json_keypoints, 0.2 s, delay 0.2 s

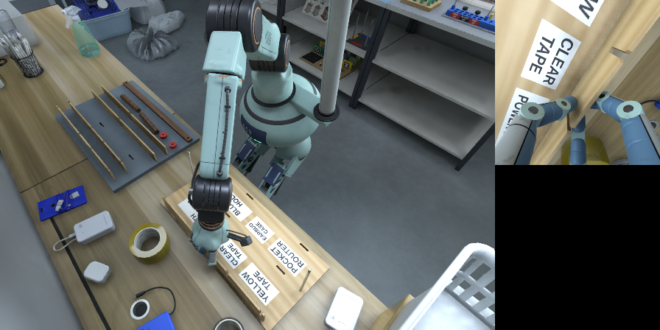R 473 316 54, 15 -1 -99, 99 0 15, 12, tips 0 -8 146, 14 9 147, -14 10 147. Base. Camera 604 620 810, -41 -47 -78, -75 66 0
{"arm": {"points": [455.6, 316.9, 173.1, 457.3, 315.7, 52.0, 489.1, 315.7, 56.7], "thumb": [0.0, -8.3, 146.0], "index": [13.8, 9.4, 146.7], "middle": [-14.2, 9.6, 147.0]}, "base": [0.0, 0.0, 0.000]}

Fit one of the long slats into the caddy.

{"arm": {"points": [456.6, 316.9, 186.3, 443.3, 315.6, 63.0, 505.1, 315.7, 72.2], "thumb": [0.0, -28.0, 145.9], "index": [26.7, 15.5, 146.5], "middle": [-27.0, 15.7, 146.8]}, "base": [-0.2, -0.2, 0.000]}
